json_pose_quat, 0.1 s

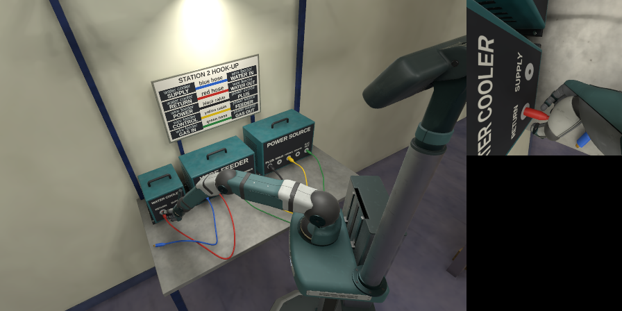R 798 -259 932, 95 -10 -28, -30 -20 -93, 18, tips 15 23 124, 15 70 126, 6 43 73. Base. Camera 207 579 1977, 16 -79 -59, -99 -13 -10
{"arm": {"position": [0.798, -0.259, 0.932], "rotation": [0.346, -0.601, 0.529, -0.490], "gripper": 0.018, "thumb": [0.015, 0.023, 0.124], "index": [0.015, 0.070, 0.126], "middle": [0.006, 0.043, 0.073]}, "base": [0.000, 0.000, 0.000]}

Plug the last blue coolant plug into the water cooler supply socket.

{"arm": {"position": [0.773, -0.251, 0.956], "rotation": [0.345, -0.606, 0.526, -0.488], "gripper": 0.019, "middle": [0.006, 0.043, 0.074]}}
